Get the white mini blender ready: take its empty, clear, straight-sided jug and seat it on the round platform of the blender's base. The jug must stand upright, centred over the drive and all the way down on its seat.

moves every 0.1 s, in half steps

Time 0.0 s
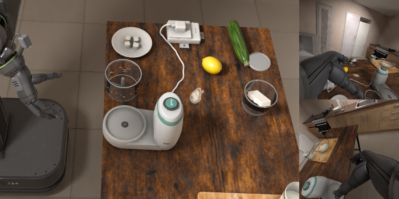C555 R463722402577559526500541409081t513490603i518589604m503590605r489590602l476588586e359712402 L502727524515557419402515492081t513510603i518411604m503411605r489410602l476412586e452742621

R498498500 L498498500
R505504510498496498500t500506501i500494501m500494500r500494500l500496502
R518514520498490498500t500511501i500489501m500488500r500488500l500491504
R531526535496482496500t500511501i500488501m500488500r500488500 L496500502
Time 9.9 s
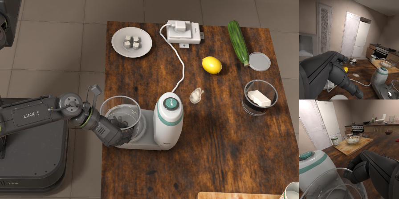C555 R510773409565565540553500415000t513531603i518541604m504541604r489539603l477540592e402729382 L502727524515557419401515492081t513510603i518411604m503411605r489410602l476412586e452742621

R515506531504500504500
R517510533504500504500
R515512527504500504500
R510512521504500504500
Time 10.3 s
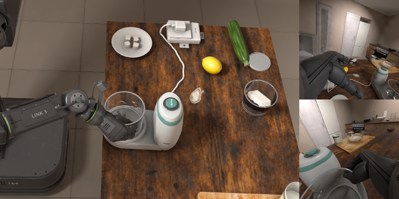C555 R514775414563565542553503415000t513531603i518541604m504541604r489539603l477540592e407734381 L502727524515557419401515492081t513510603i518411604m503411605r489410602l476412586e452742621

R505514512
R501514506i498486493
R498514502
R498512502
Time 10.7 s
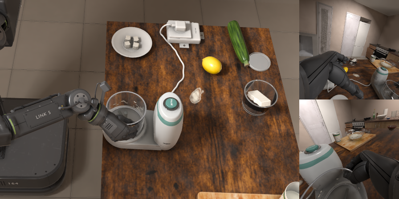C555 R514778416563565543553505415000t513531603i518541604m504541604r489539603l477540592e409736381 L502727524515557419401515492081t513510603i518411604m503411605r489410602l476412586e452742621

R498510502
R498510502
R496508500
R496506500
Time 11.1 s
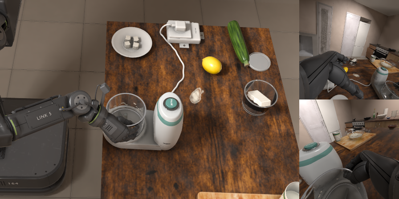C555 R515780416563565543553505415000t513531604i519541604m504541604r489539603l477540592e410737381 L502727524515557419401515492081t513510603i518411604m503411605r489410602l476412586e452742621

hold
hold
hold
Rt501520492i498489495m500493496
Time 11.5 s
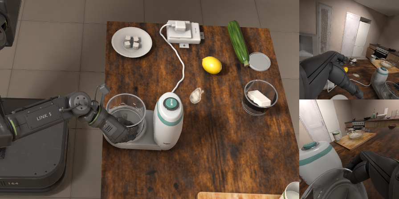C555 R514780416563565543553505415000t513531604i519541605m504541604r489539603l477540592e410737381 L502727524515557419401515492081t513510603i518411604m503411605r489410602l476412586e452742621

Rt500507498i499496499m500498499r500499500
Rt500499500i501500500m500501500r500501500
Ri503501500m499502500r500502500l500502500
Rt500499499i501503500m500502500r500503500l500503500
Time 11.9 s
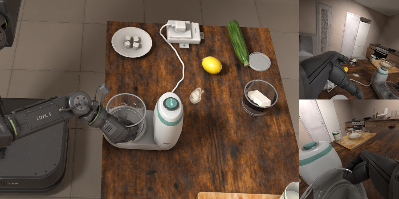C555 R514780416563565543553505415001t513529604i518542605m505542605r489540603l477540592e410737381 L502727524515557419401515492081t513510603i518411604m503411605r489410602l476412586e452742621

Rt500498499i501504500m500503500r500503500l500504500
Rt500495500i501508500m500507500r500506500l500506500
Rt500493500i500509500m500510500r499516501l500511500
Rt500496501i499508500m499509500r500513501l500512500
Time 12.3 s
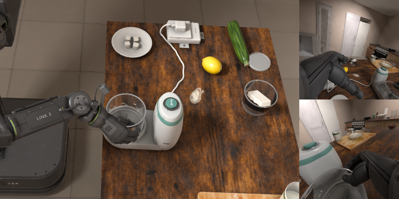C555 R514780416563565543553505415014t513524604i519550605m505550605r489550603l477549592e410737381 L502727524515557419401515492081t513510603i518411604m503411605r489410602l476412586e452742621

Rt500500501m499506501r500508499
Rt500499501i499505501m499505501r501504499l500508500
R496490500t500493500i500509500m499509500r501507499l500510500
R494480497t500487500i500514500m500513500r501509500l499514500
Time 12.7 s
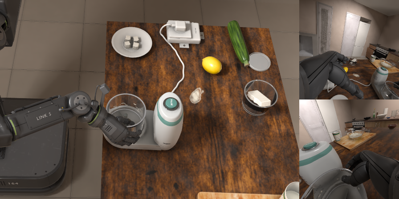C555 R514780416563565543553505415025t513520604i518558605m503559605r490559602l477561592e410737381 L502727524515557419401515492081t513510603i518411604m503411605r489410602l476412586e452742621

R489464491t500486500i500514500m500513500r500513500l500514500
R489450485m500509500r500510500
R488434475498498498500m500505500r500507500l501504499
R489428465498496496500e462474502
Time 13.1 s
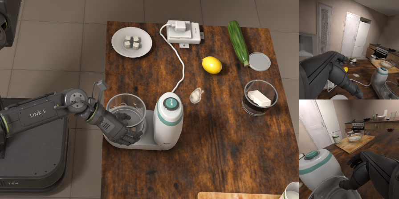C555 R513771412563565543553504415048t513509605i518570606m503570605r490570602l477572592e406732381 L502727524515557419401515492081t513510603i518411604m503411605r489410602l476412586e452742621

R488430459495494494500e460474504
R490440455495494494500e464472505
R490456461495496494500e470476505
R493470469
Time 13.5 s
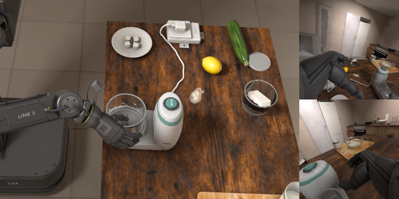C555 R511761405563564543556501417049t513508605i518570606m503570605r490570602l477572591e399727382 L502727524515557419401515492081t513510603i518411604m503411605r489410602l476412586e452742621

R494482480
hold
hold
hold
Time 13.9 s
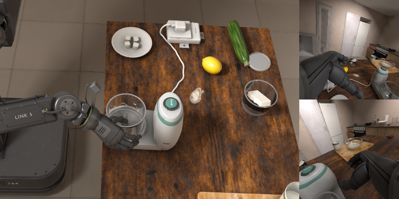C555 R511760403564564543556500417049t513508605i518570606m503570605r490570602l477572591e397726383 L502727524515557419401515492081t513510603i518411604m503411605r489410602l476412586e452742621

hold
hold
hold
hold
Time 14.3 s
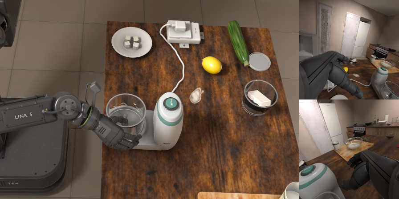C555 R511760403564564543556500417049t513508605i518570606m503570605r490570602l477572591e397726383 L502727524515557419401515492081t513510603i518411604m503411605r489410602l476412586e452742621

hold
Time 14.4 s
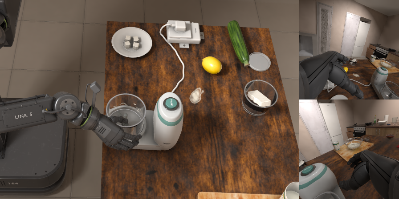C555 R511760403564564543556500417049t513508605i518570606m503570605r490570602l477572591e397726383 L502727524515557419401515492081t513510603i518411604m503411605r489410602l476412586e452742621

hold
hold
hold
hold
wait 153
done
